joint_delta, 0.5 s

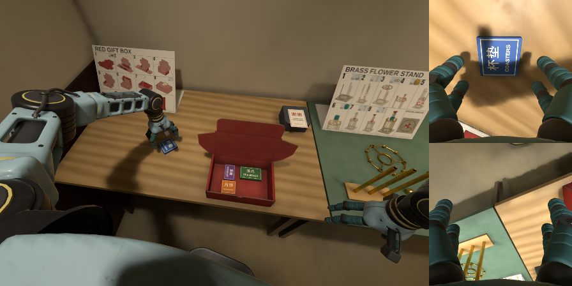R joints 103 82 -123 132 78 -74 -27, 338 -292 961, 0 1 -100, 20 98 1, 112, tips 19 -66 131, 19 66 131, -19 66 131, -19 -66 131. L joints 70 52 -103 64 92 -58 -22, 506 404 822, 0 -1 -100, -82 58 0, 88, tips 19 52 131, 19 -53 131, -19 -52 131, -19 52 131. Torso joints 783. Base. Head 20 54. Camera 122 25 1473, 55 20 -81, 34 -94 0

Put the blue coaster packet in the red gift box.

Rt500500500i500500500m500500500r500501500 L444448511412515538465501t500501500i500500500m500500500r500500500 B500500500
